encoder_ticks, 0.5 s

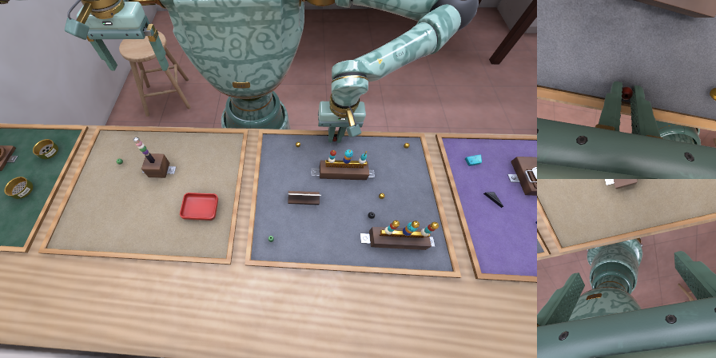R joints 128 46 -85 122 -104 125 -144, 373 -175 258, 0 0 -100, 0 -100 0, 110. L joints 97 71 -100 130 110 -97 89, 380 296 16, -1 0 -100, -1 -100 0, 13. Torso joints 264. Base. Camera 881 168 657, -49 -7 -87, -6 100 -5
3506,2573,1083,3436,863,3470,405,110,3155,2854,907,3530,3300,943,3064,13,264,0,0,2048

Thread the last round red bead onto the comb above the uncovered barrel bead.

3506,2573,1082,3436,863,3470,405,110,3276,2849,941,3466,3484,824,3048,0,264,0,0,2048
